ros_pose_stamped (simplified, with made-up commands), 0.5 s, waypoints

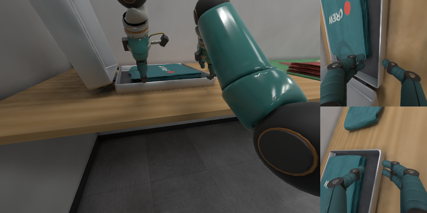R 675 -194 76, 63 -34 -70, -76 -44 -48, 39, tips 0 -29 146, 12 27 147, -12 27 147. L 615 62 77, 56 3 -83, -81 -17 -56, 39, tips 0 29 145, 12 -28 146, -12 -28 146. Base. Head 0 30. Camera 192 0 179, 87 0 -50, 0 -100 0
right_pose: {position: {x: 0.6752, y: -0.1943, z: 0.0759}, orientation: {x: -0.756, y: 0.526, z: -0.386, w: 0.046}}
right_gripper: {position: 0.0391}
right_thumb: {thumb_x: 0.0000, thumb_y: -0.0288, thumb_z: 0.1457}
right_index: {index_x: 0.0115, index_y: 0.0275, index_z: 0.1468}
right_middle: {middle_x: -0.0115, middle_y: 0.0274, middle_z: 0.1467}
left_pose: {position: {x: 0.6147, y: 0.0622, z: 0.0773}, orientation: {x: -0.734, y: 0.613, z: -0.215, w: 0.201}}
left_gripper: {position: 0.0394}
left_thumb: {thumb_x: 0.0000, thumb_y: 0.0288, thumb_z: 0.1453}
left_index: {index_x: 0.0115, index_y: -0.0278, index_z: 0.1462}
left_middle: {middle_x: -0.0115, middle_y: -0.0277, middle_z: 0.1464}
base: {forward: 0.0000, left: 0.0000, turn_left: 0.000}
head: {pan: 0.000, tilt: 0.523}

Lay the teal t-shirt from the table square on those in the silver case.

right_pose: {position: {x: 0.6430, y: -0.1814, z: 0.1042}, orientation: {x: -0.887, y: 0.285, z: -0.359, w: 0.060}}
right_gripper: {position: 0.0500}
right_thumb: {thumb_x: 0.0000, thumb_y: -0.0340, thumb_z: 0.1457}
right_index: {index_x: 0.0115, index_y: 0.0332, index_z: 0.1469}
right_middle: {middle_x: -0.0115, middle_y: 0.0329, middle_z: 0.1468}
left_pose: {position: {x: 0.6012, y: 0.0441, z: 0.1018}, orientation: {x: -0.751, y: 0.615, z: -0.174, w: 0.166}}
left_gripper: {position: 0.0439}
left_thumb: {thumb_x: 0.0000, thumb_y: 0.0315, thumb_z: 0.1452}
left_index: {index_x: 0.0115, index_y: -0.0302, index_z: 0.1461}
left_middle: {middle_x: -0.0115, middle_y: -0.0301, middle_z: 0.1464}
base: {forward: 0.0001, left: 0.0000, turn_left: 0.000}
